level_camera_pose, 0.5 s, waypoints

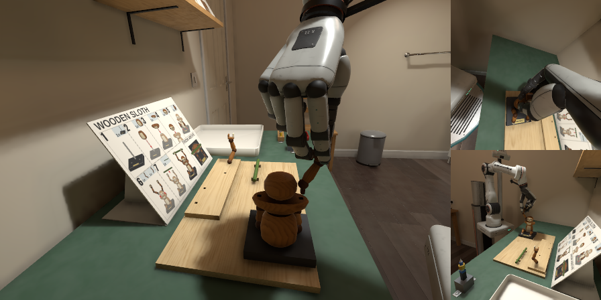R 145 132 335, 15 98 11, -66 18 -73, 4, tips 22 51 176, 34 76 178, 9 75 178, -15 61 80, -31 59 72. Camera 360, -2 35 94, 100 6 0
R536533334515598511434518427004t500500500i500500500m500500500r500500500l500500500

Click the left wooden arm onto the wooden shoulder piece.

R536534334517598509435517426000t501517495i497490496m500492496l501500500
